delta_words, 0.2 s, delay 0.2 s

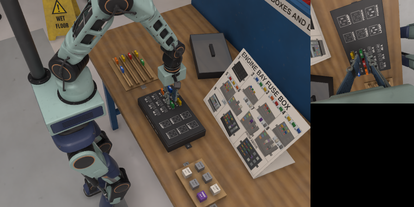R 60 1059 883, 1 100 0, -89 1 -46, 22. Base. Camera 1156, 0 78 63, 100 1 0

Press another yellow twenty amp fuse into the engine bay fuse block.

R left 48 up 17 away 66 tipaway 0 B500500500
